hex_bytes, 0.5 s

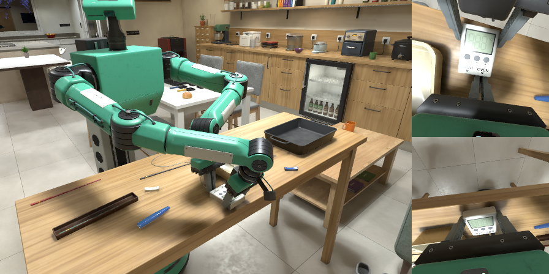R 80 527 696, -27 91 31, -75 0 -66, 71. L 7 527 755, 8 99 -11, -75 -1 -66, 6. Base. Camera 547, -1 41 91, 100 2 0

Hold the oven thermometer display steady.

80380080480A7EF80C2228037FF7FB800800800C8A800800800
